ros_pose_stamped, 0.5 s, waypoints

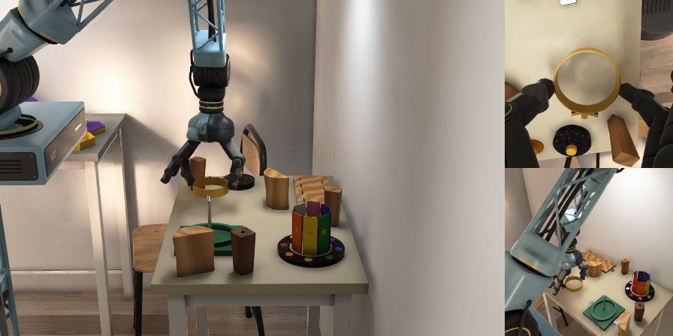R 468 247 879, -4 -5 -100, -97 22 2, 85, tips 0 -58 176, 30 109 169, 0 51 178, -30 109 169. Camera 561 -1280 1462, 1 94 -34, 100 -1 -1
pose: {position: {x: 0.4684, y: 0.2475, z: 0.8795}, orientation: {x: 0.624, y: -0.781, z: 0.009, w: 0.031}}
gripper: {position: 0.0850}
thumb: {thumb_x: 0.0000, thumb_y: -0.0575, thumb_z: 0.1760}
index: {index_x: 0.0303, index_y: 0.1088, index_z: 0.1689}
middle: {middle_x: 0.0000, middle_y: 0.0508, middle_z: 0.1782}
ring: {ring_x: -0.0303, ring_y: 0.1094, ring_z: 0.1687}

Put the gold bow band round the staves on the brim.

pose: {position: {x: 0.5151, y: 0.1952, z: 0.9223}, orientation: {x: 0.765, y: -0.643, z: 0.013, w: 0.030}}
gripper: {position: 0.0841}
thumb: {thumb_x: 0.0000, thumb_y: -0.0571, thumb_z: 0.1755}
index: {index_x: 0.0303, index_y: 0.1186, index_z: 0.1618}
middle: {middle_x: 0.0000, middle_y: 0.0499, middle_z: 0.1782}
ring: {ring_x: -0.0303, ring_y: 0.1188, ring_z: 0.1618}
